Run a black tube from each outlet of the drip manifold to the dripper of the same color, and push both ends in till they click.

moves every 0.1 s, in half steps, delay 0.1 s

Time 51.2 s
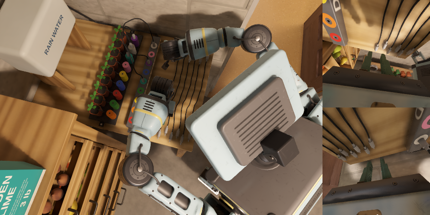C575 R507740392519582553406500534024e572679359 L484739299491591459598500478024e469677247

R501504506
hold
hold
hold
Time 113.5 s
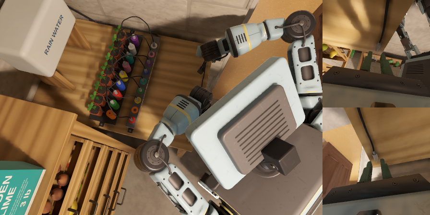C575 R543750386511591541403500525024e610679372 L517750286486582444597500475024e480682259

R500528500 L500528502
R500534500 L500534502
R498530502 L502530502
R500522500 L502520500
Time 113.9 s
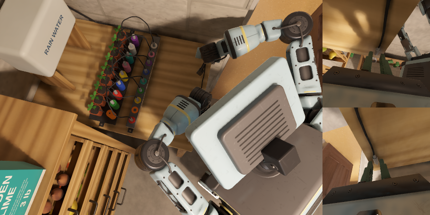C575 R543755386511591541403500526020e609681373 L517754287486582444597500475021e481685260

R500512500 L500512500
hold
hold
R500502500500500500480 L500502500500500500479
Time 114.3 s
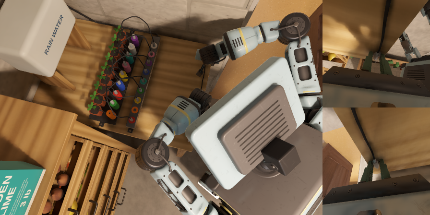C575 R543758386511591541403500526020e609683373 L518757287485582444597500475021e481687261

hold
hold
hold
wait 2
R497482494490508503500 L494480505510490499500
